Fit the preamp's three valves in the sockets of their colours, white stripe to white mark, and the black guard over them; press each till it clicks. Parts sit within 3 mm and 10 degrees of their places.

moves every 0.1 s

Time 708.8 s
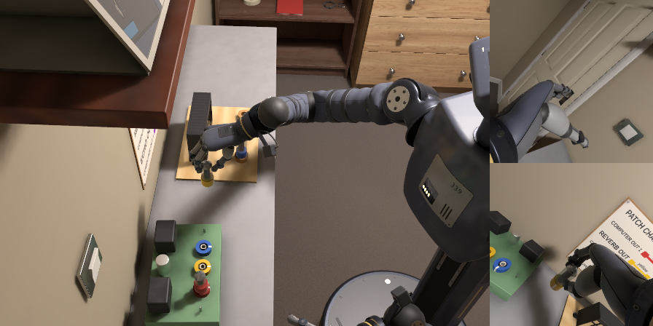C548 R474734454468595496407468485023t515528624i524567625m506566625r490542556l478542551e543743521 L515708332402502521521513597096t515512623i521394624m504394625r487393622l472396602e621765322

R495497446499490499500
R496498445500490500500
R497499445500490500500
R498502446499490499500
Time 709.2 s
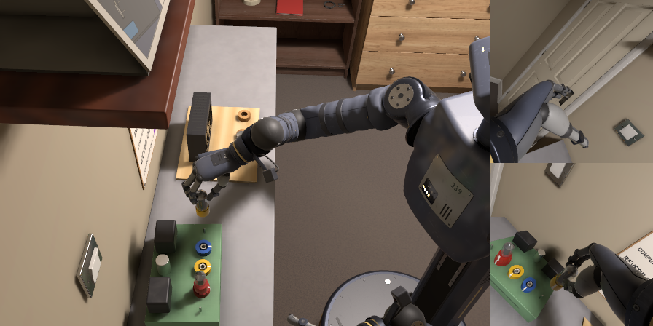C548 R472734430470595492409469471023t515528624i524567625m506566625r490542556l478542551e533744503 L515708332402502521521513597096t515512623i521394624m504394625r487393622l472396602e621765322

R499505449499490499500
R500509454499491500500
R500512461500493500500
R501515471500496500500
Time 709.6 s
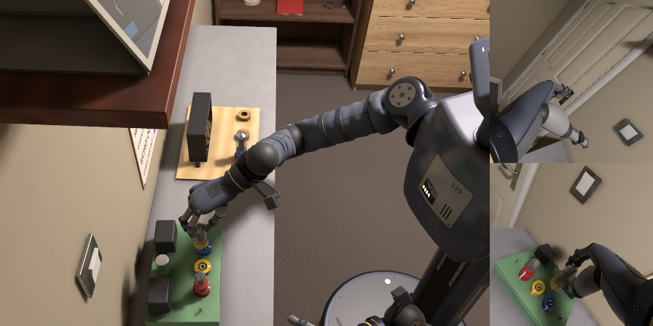C548 R472738411472595488413470461023t515528624i524567625m506566625r490542556l478542551e530746490 L515708332402502521521513597096t515512623i521394624m504394625r487393622l472396602e621765322

R501516480499497500500
R501513489
R501508496
R501504499
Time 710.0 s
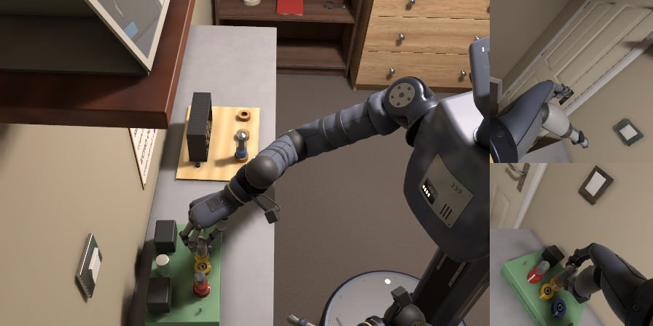C548 R472743407473595487414470459023t515528624i524567625m506566625r490542556l478542551e531748487 L515708332402502521521513597096t515512623i521394624m504394625r487393622l472396602e621765322

R500502500
hold
hold
R500500500
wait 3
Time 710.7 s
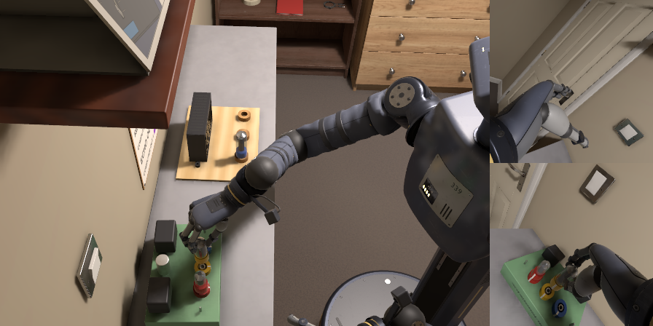C548 R472743407472595487414469459023t515528624i524567625m506566625r490542556l478542551e531748487 L515708332402502521521513597096t515512623i521394624m504394625r487393622l472396602e621765322

R500504501500501501500
R500508501499502501500
R501513502499502501500
R501516502499502502500
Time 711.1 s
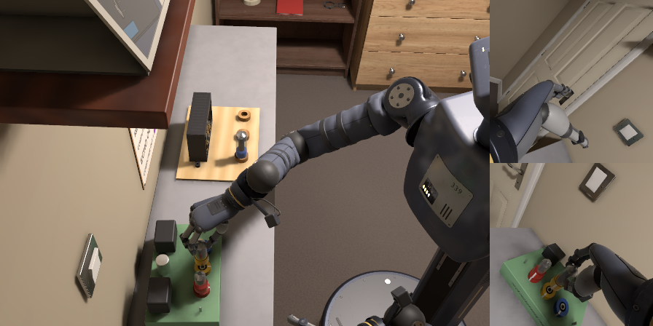C548 R472747407471595487413468462023t515528624i524567625m506566625r490542556l478542551e533750487 L515708332402502521521513597096t515512623i521394624m504394625r487393622l472396602e621765322

R500516501
R500513501
R500509500
R500507500i497489497m500492497r500501499
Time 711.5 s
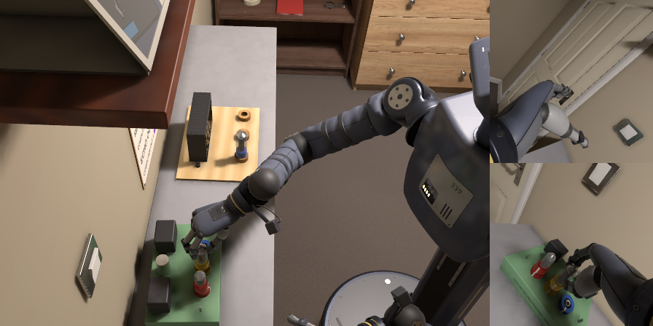C548 R472752408470594486413467463023t515528624i524567625m506566625r490542556l478542551e536753489 L515708332402502521521513597096t515512623i521394624m504394625r487393622l472396602e621765322

R500504500
hold
hold
hold
R500502500t504530488i498485495m500487495r500500501
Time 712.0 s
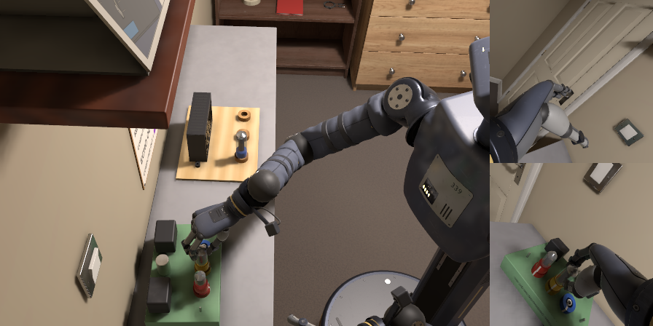C548 R472754407470594486413467463023t515528624i523567625m506566625r490543556l478542551e536754489 L515708332402502521521513597096t515512623i521394624m504394625r487393622l472396602e621765322

R500504500t505536484i498481494m500484493
R500509500t505537483i498480493m500483493
R500514500r499501500
R500518500t504536484i497479493m499482493
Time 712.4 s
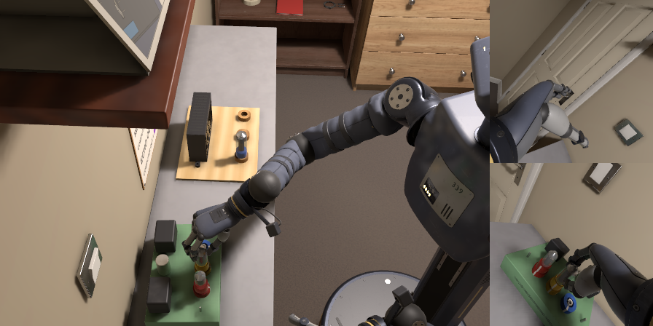C548 R472754407468594486414465463022t515530623i524567625m507566625r490543556l478542551e537754490 L515708332402502521521513597096t515512623i521394624m504394625r487393622l472396602e621765322

R499523500
R498524500i497480494m499481492
R498525500
R497525499
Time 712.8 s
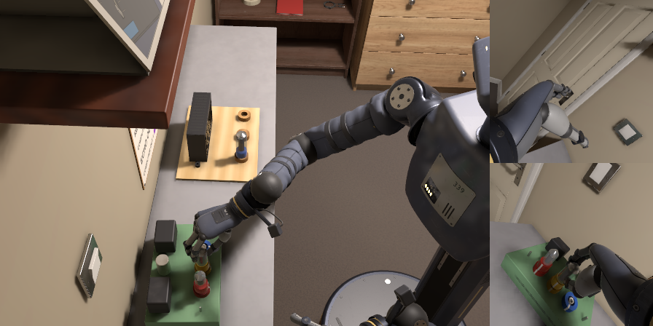C548 R473755408467593485414464463021t515532622i524569626m506568626r489543556l478542551e538755490 L516707332402502521521514597096t515512623i521394624m504394625r487393622l472396602e621765322

hold
hold
R496515499t504527489i497480494m499481492r500500499e500500502
R496507498t503524491i497482494m499482493e497497501
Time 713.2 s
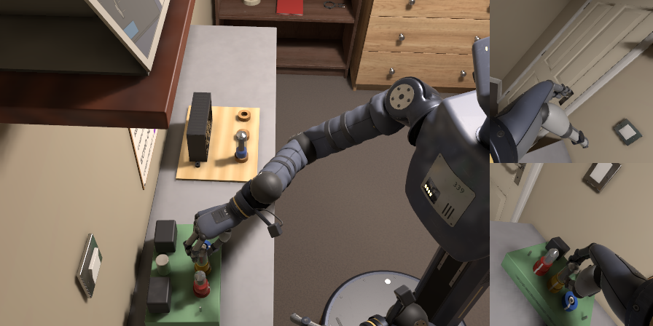C548 R473755408468594486414465463021t515533622i524570626m506568626r490543556l478542551e538755490 L516708332402502521521513597096t515512623i521394624m504394625r487393622l472396602e621765322

R497500498t503522493i498483495m499484494
R497495499t502521493i498485496m499485495
R498494499t502521493i498486496m500487495
Rt502521493i498488497m500489496
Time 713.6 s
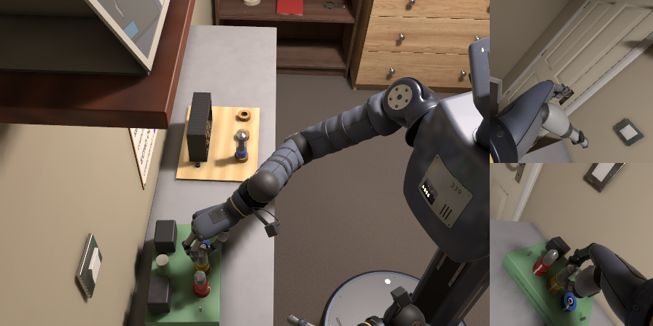C548 R472754408471595487413468462022t515529623i524567625m506566626r490543556l478542551e536754490 L515708332402502521521513597096t515512623i521394624m504394625r487393622l472396602e621765322

Ri498489497m500490496
Rt502521493i498490497
Rt502516496i498492498m500493497
Rt500505499i500497499m500497499
Rt500499500i500501500m500501500
Rt500499500i500502500m500502500
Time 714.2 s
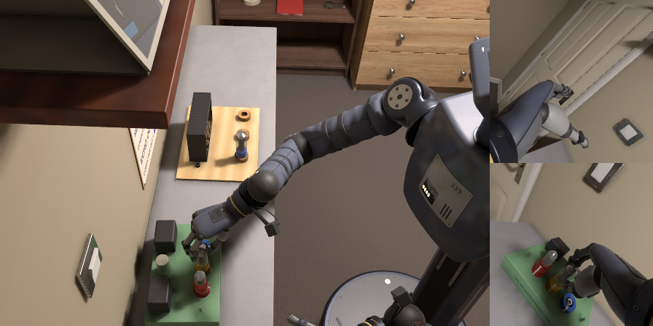C548 R472754407470594487413467463026t515526624i524568626m506567626r490543556l478542551e536753489 L515708332402502521521513597096t515512623i521394624m504394625r487393622l472396602e621765322

Rt500498499i500504500m500504500
Rt500498500i500505500m500505500
Rt500493500i500505500m500507500r500498504l500498504
Rr500499503l500499503
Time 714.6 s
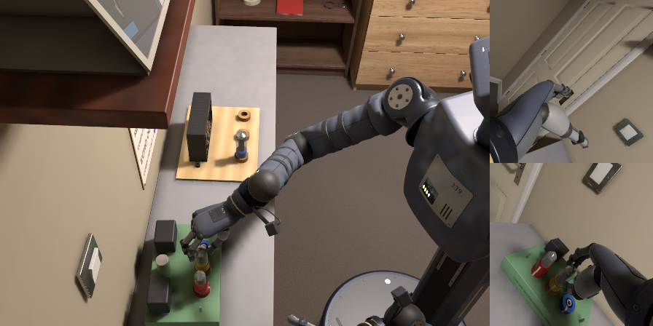C548 R472753407469594486414467463037t515522624i524574626m506573626r490542558l478541552e536753489 L515708332402502521521513597096t515512623i521394624m504394625r487393622l472396602e621765322

Rr500498507l501498506
Rm500501499r500500504l501499503
Rr500500504l500500502
R500501500r500500502l500500502
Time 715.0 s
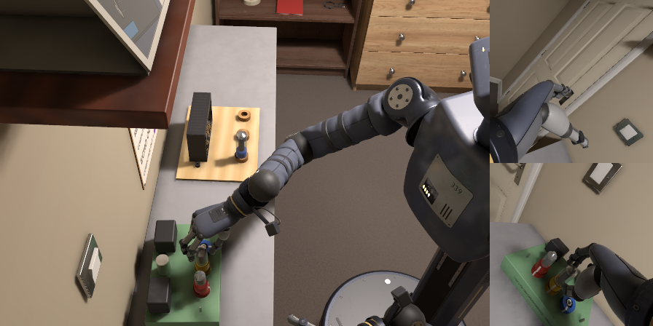C548 R472753407469594486413467463041t515519624i524575626m506575625r490541563l478540556e536753490 L515708332402502521521513597096t515512623i521394624m504394625r487393622l472396602e621765322

R500502500r500500502
hold
R500500500r500500501l501500502
R500494500r500499501
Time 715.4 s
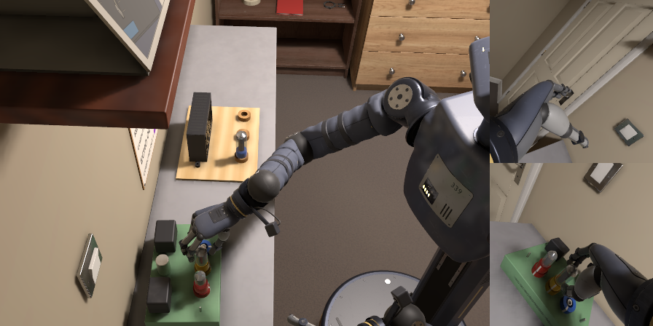C548 R472754407470594487413467463041t515519624i524575626m506575625r490541565l479539559e536753490 L515708332402502521521513597096t515512623i521394624m504394625r487393622l472396602e621765322

R500486500
R500477500r500499501
R500471501
R499465504
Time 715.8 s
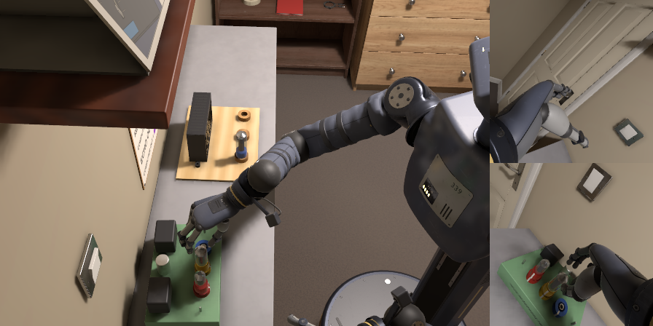C548 R472743408469594486414467463041t515519624i524575626m506575625r490540566l479539560e533750488 L515708332402502521521513597096t515512623i521394624m504394625r487393622l472396602e621765322

R497462509
R495461518
R493462528t500499500i499501499m501501500
R493468538499501501500
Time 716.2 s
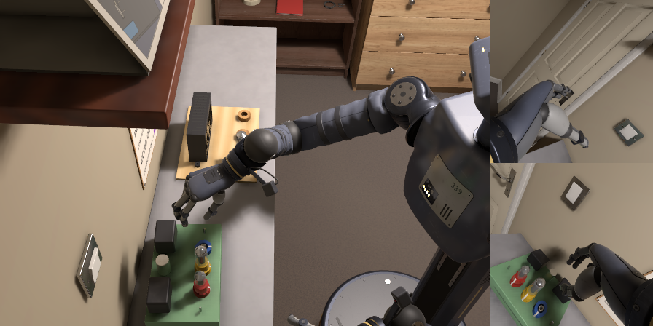C548 R469727417469594486414466463042t515518624i524575625m506575625r490540566l479539560e528742489 L515708332402502521521513597096t515512623i521394624m504394625r487393622l472396602e621765322

R494476546i500501500m500501500e501488533
R497486551
R500493553
R503499552500500501500
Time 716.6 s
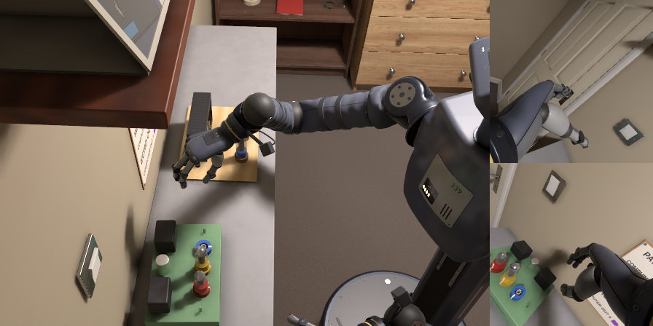C548 R468721436468594486414465464043t515518624i524576625m506576625r490540566l479539560e531739505 L515708332402502521521513597096t515512623i521394624m504394625r487393622l472396602e621765322

R506502552
R509506552
R511508552500501500500
R514511551
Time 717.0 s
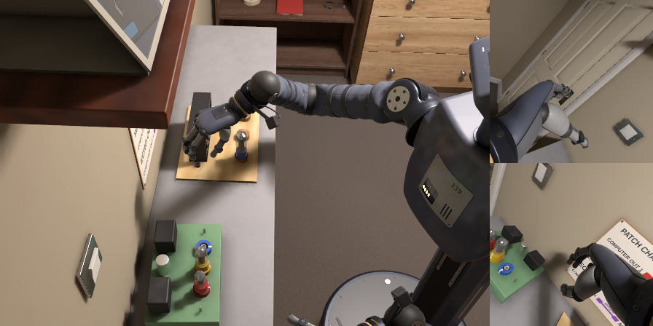C548 R473724461467593486414464465043t515518624i524576625m506576625r490540566l479539560e544739525 L515708332402502521521513597096t515512623i521394624m504394625r487393622l472396602e621765322

R516512550
R518514549500500501500e548509529
R520515547e547519516
R522518546500501500500
